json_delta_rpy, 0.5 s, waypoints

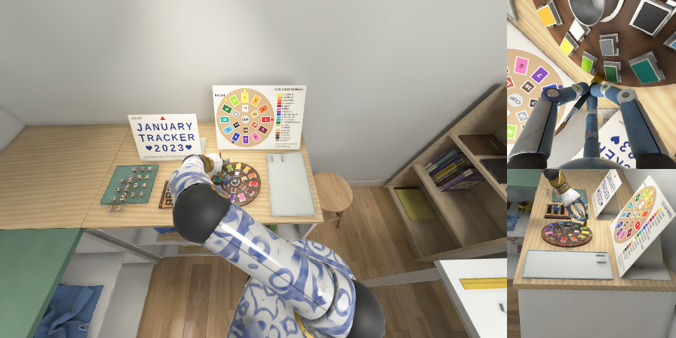R 416 510 55, 63 7 -78, -45 84 -29, 6, tips 0 -14 147, 6 4 144, -10 7 147. Base. Camera 6 179 745, 52 22 -82, 39 -92 0

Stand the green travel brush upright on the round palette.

{"arm": {"position": {"x": -2.9, "y": 0.1, "z": 4.8}, "grip": 0.20, "thumb": {"thumb_x": 0.0, "thumb_y": -11.8, "thumb_z": -0.1}, "index": {"index_x": 13.3, "index_y": 7.4, "index_z": 1.6}, "middle": {"middle_x": -11.5, "middle_y": 6.0, "middle_z": 0.0}}, "base": {"forward": 0.1, "left": 0.3, "turn_left": 0.0}}
